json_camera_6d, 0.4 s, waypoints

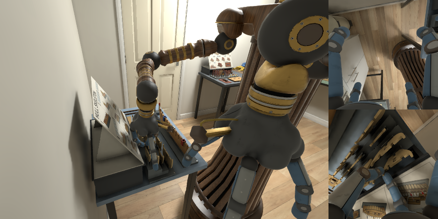R -91 158 739, -10 79 61, -92 16 -36, 2, tips 0 -10 180, 146 0 158, 0 11 180, -146 0 158. L 150 153 329, -4 87 49, -86 -27 42, 195, tips 0 110 179, 110 0 179, 0 -110 179, -110 0 179. Base. Camera 645, 4 -87 -49
{"right": {"position": [-0.091, 0.158, 0.739], "rotation": [0.378, 0.594, -0.710, -0.920, 0.158, -0.358], "gripper": 0.002, "thumb": [0.000, -0.010, 0.180], "index": [0.146, 0.000, 0.158], "middle": [0.000, 0.011, 0.180], "ring": [-0.146, 0.000, 0.158]}, "left": {"position": [0.150, 0.153, 0.329], "rotation": [-0.500, 0.402, -0.767, -0.865, -0.275, 0.420], "gripper": 0.195, "thumb": [0.000, 0.110, 0.179], "index": [0.110, 0.000, 0.179], "middle": [0.000, -0.110, 0.179], "ring": [-0.110, 0.000, 0.179]}, "base": [0.000, 0.000, 0.000]}

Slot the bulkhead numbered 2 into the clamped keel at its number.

{"right": {"position": [-0.091, 0.154, 0.736], "rotation": [0.386, 0.593, -0.706, -0.917, 0.163, -0.364], "gripper": 0.000, "thumb": [0.000, 0.004, 0.169], "index": [0.136, 0.000, 0.165], "middle": [0.000, -0.011, 0.164], "ring": [-0.138, 0.000, 0.164]}, "left": {"position": [0.150, 0.153, 0.329], "rotation": [-0.500, 0.402, -0.767, -0.865, -0.275, 0.420], "gripper": 0.195, "thumb": [0.000, 0.110, 0.179], "index": [0.110, 0.000, 0.179], "middle": [0.000, -0.110, 0.179], "ring": [-0.110, 0.000, 0.179]}, "base": [0.000, 0.000, 0.000]}
